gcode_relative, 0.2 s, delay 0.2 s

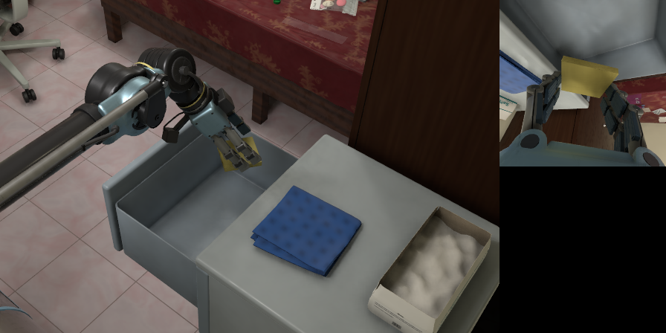R 326 593 1081, 34 43 -83, -79 61 -1, 75. Camera 870 -128 1979, -40 56 -73, 79 62 4

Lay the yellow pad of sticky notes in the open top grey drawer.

G91 G1 X0.1 Y-3.2 Z-46.9 A0.0 B0.0 C0.0 S60.8
